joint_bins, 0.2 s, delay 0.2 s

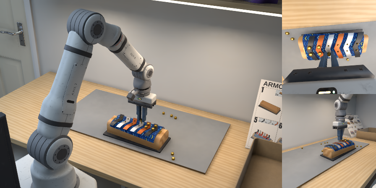R joints 3 22 115 0 43 -13, 525 -20 107, -1 0 -100, -18 98 0, 12. Torso joints 449. Camera -480 -769 896, 70 53 -47, 61 -80 1

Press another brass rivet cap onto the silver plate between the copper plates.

128 131 128 128 125 128 0 128
